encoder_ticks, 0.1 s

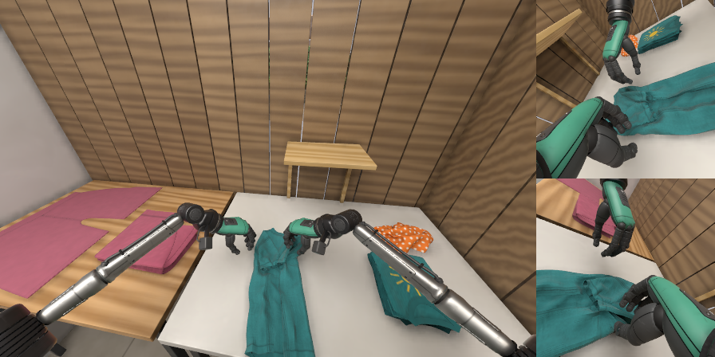R joints 46 28 -52 89 63 -56 -17, 523 -8 892, 3 12 -99, 52 84 12, 24, tips 15 27 125, 21 66 126, 4 66 125, -13 67 122, -28 69 109. L joints 31 45 -33 99 74 -61 -30, 494 159 895, 2 -10 -99, -55 83 -10, 24, tips 15 -27 125, 21 -66 125, 4 -66 126, -13 -67 122, -28 -69 109. Torso joints 312. Base. Camera 118 14 1392, 85 13 -50, 15 -99 -1
2572,2367,1459,3059,2764,1411,1851,24,15,27,125,21,66,126,4,66,125,-13,67,122,-28,69,109,2397,2561,1671,3177,2888,1354,1703,24,15,-27,125,21,-66,125,4,-66,126,-13,-67,122,-28,-69,109,312,0,0,2048

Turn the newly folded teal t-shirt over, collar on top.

2566,2394,1471,3080,2771,1401,1861,24,15,27,125,21,67,126,4,66,125,-13,67,121,-28,69,109,2397,2561,1671,3177,2888,1354,1703,24,15,-27,124,21,-66,125,4,-66,126,-12,-66,122,-28,-69,109,312,0,0,2048
